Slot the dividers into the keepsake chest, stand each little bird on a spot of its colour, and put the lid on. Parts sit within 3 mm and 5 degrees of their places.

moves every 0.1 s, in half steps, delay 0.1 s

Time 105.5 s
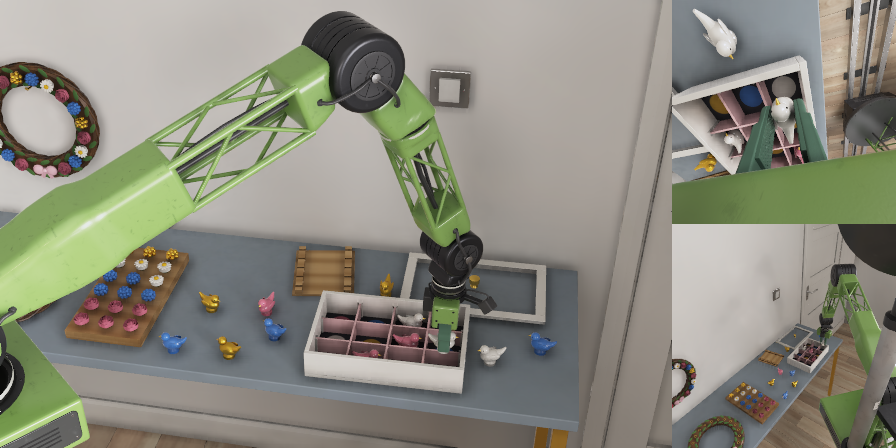C534 R549818603499600500481500402025e504652577

hold
R502514499
R504528499
R504544499
R503550501
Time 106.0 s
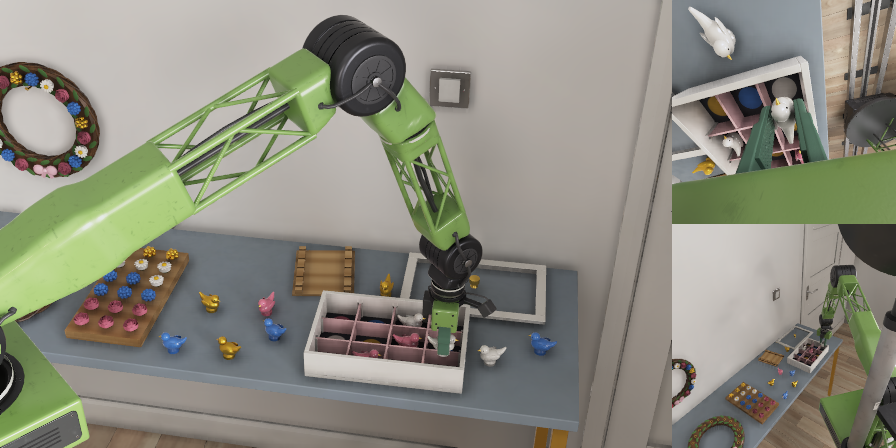C534 R549822603500600500481500402025e506656578

R500552500
R500546500
R500534500
R500522500
hold
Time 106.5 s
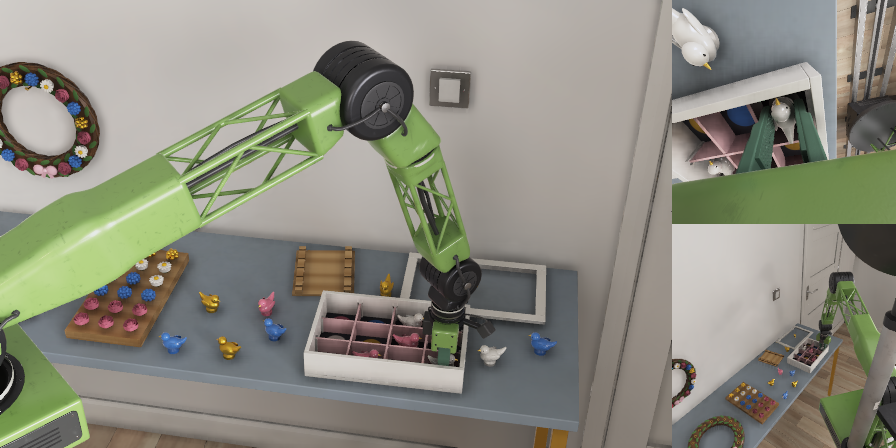C534 R549834603500600500481500402025e508666579

R498502501
hold
hold
R502500499500500500510
R502500499500500500506
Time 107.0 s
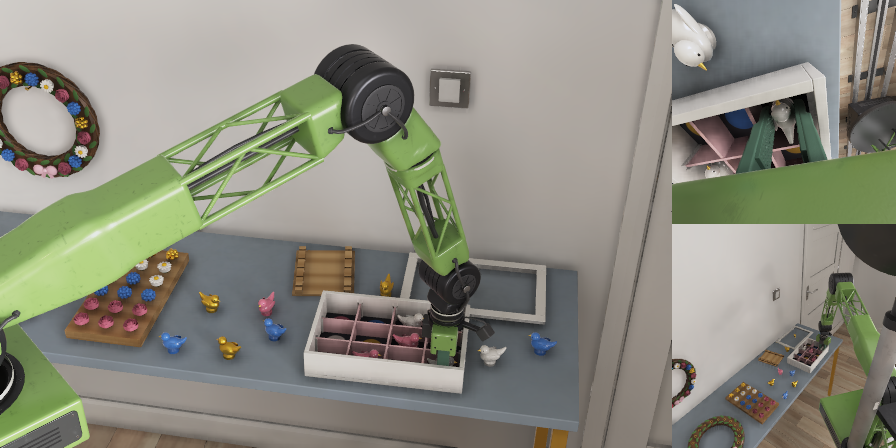C534 R549835603500600500481500402026e508666579

hold
hold
R500498500
R498486501
R498468501
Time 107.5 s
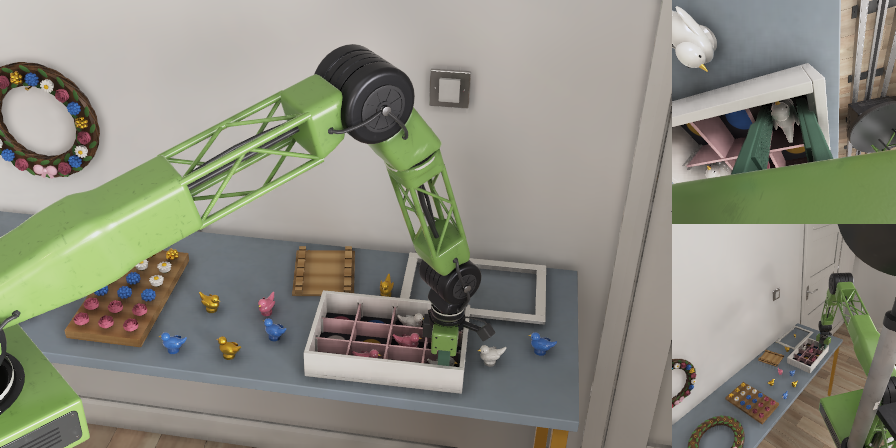C534 R549834603500600500481500402031e508665579

R500442500
R504426501500498500513
R519438506500494500500
R539462516500488500500
R564486526500478500500
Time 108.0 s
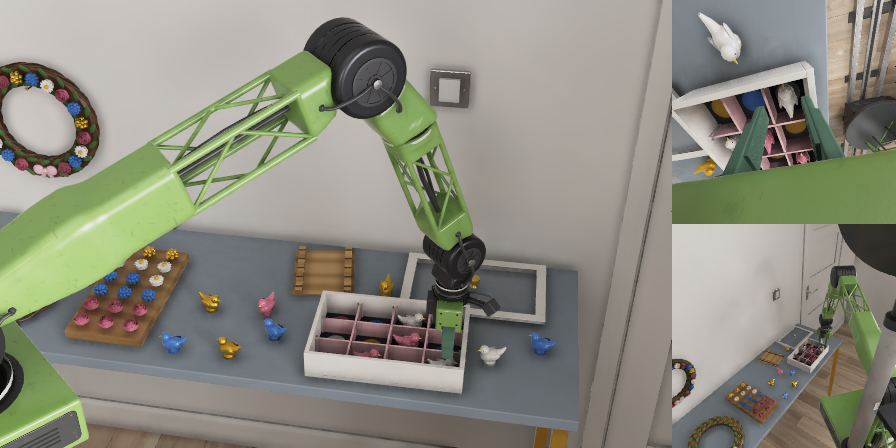C534 R553819605500600500486500401044e505654577

R584494534500472500500
R587500536500472500500
R577504532500474500500
R550508521500482500500
R527512510
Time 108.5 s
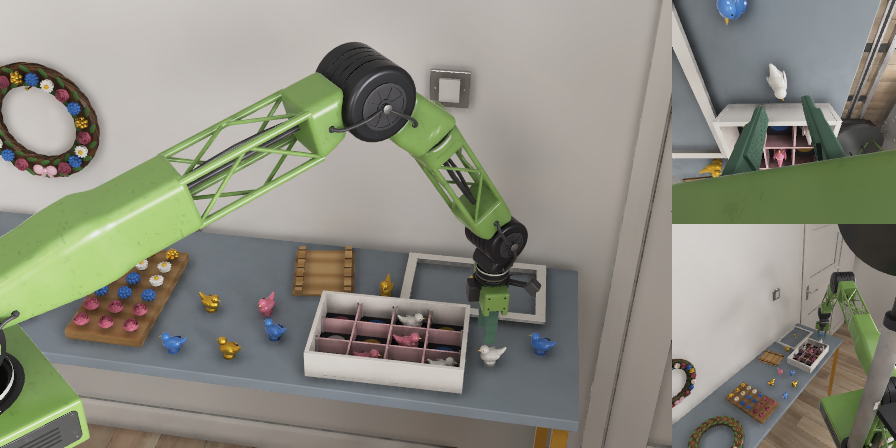C534 R573819613499600500509500400044e509666577

R510510505501498497500
hold
hold
R499498498500500500500
R500502500
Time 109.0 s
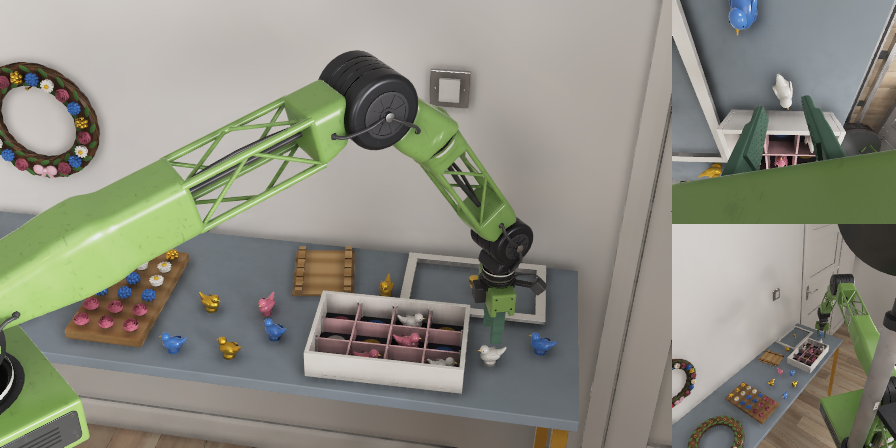C534 R574820614500600500510500400044e510668577

R500512500
R500524500
R500542500
R500554500500498500500
R500558500
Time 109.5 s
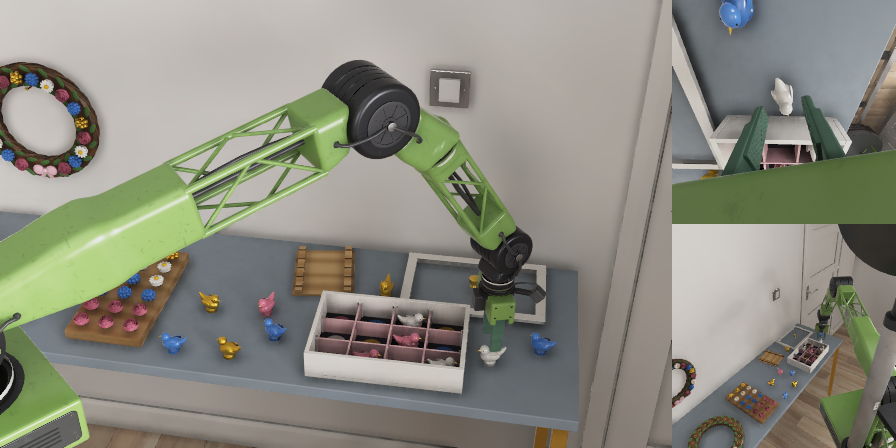C534 R574828614500600500510500401044e511675578

R501548502
R500532500
R500520500500500500475
R500508500
hold
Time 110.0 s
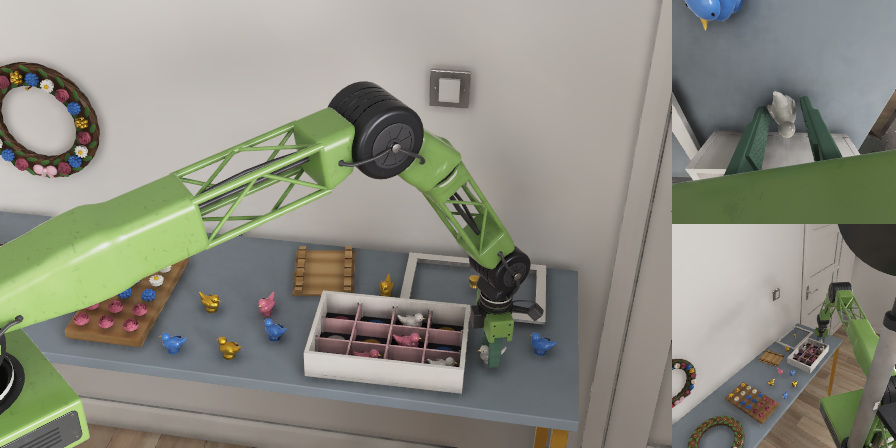C534 R574836614500600500511500401028e512682579

hold
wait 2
R500498500500500500493
R500484500500500500504
R500464500
R498432501500502500500
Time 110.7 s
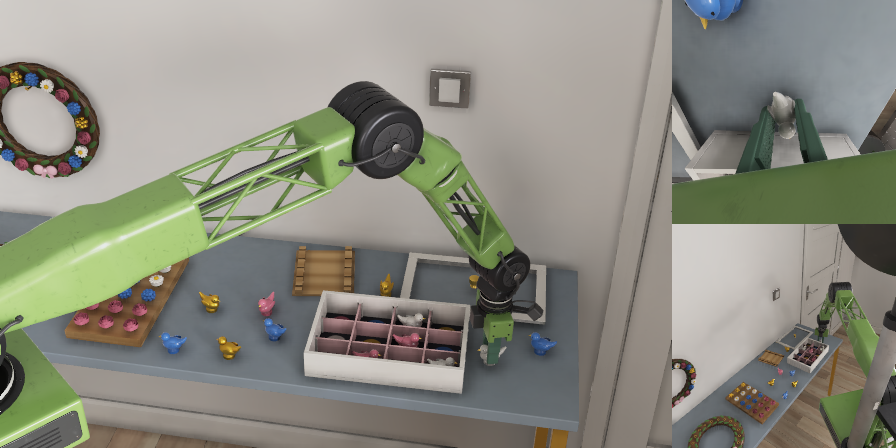C534 R574834614500600500511500401026e512679579

R496412501500506500500
R484420503500520500500
R470444506501536502500
R455472511499556503500
R445490513498570501500
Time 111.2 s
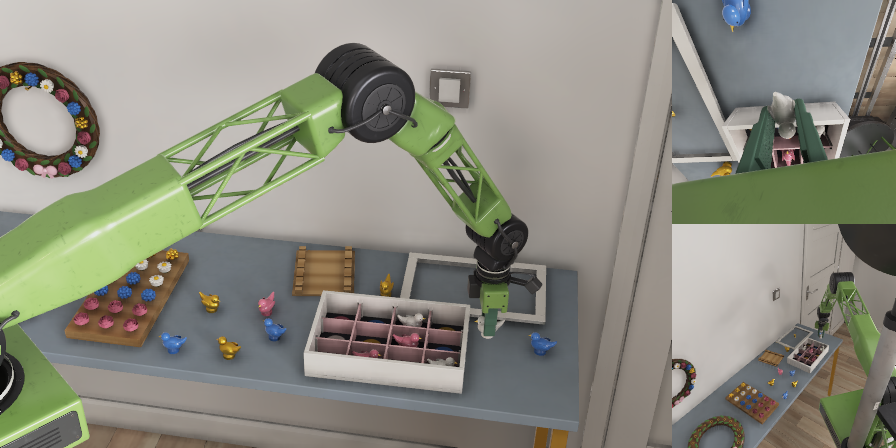C534 R570816615500600501490501400026e507662579

R439500513500576500500
R439500513500578500500
R441498512500576500500
R441500512500574500500
R443500512501574502500
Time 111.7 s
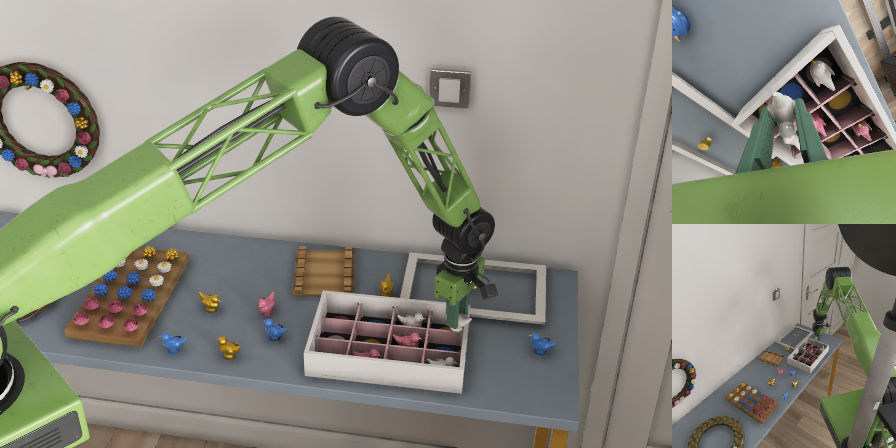C534 R553816618501600500428501431026e500654585

R443500513501574502500
R441500514498574501500
R441500512498574501500
R441500512500574500500
R443500512500574500500
